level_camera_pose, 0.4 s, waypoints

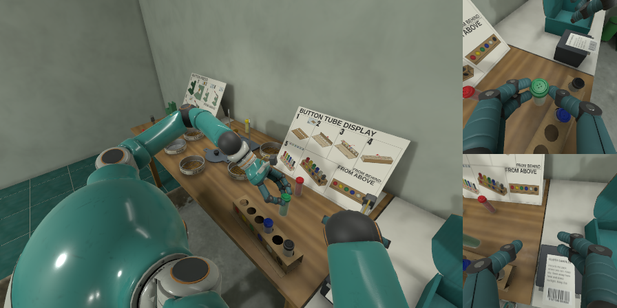R 260 455 306, 44 74 51, 76 -1 -65, 55, tips 0 -37 145, 12 36 147, -12 36 147. L 130 491 466, 67 67 -32, -46 3 -89, 24, tips 0 21 145, 12 -22 146, -12 -19 147. Base. Camera 646, -4 57 82, 100 6 0
R565614326544574551576499435055t500500500i500500500m500500500 L532623366567567468454503411024t500500500i500500500m500500500 B500500500

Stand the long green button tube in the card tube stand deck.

R565614327544574551576499435056 L513626367566568468453504412009t500492497i500507498m500507498
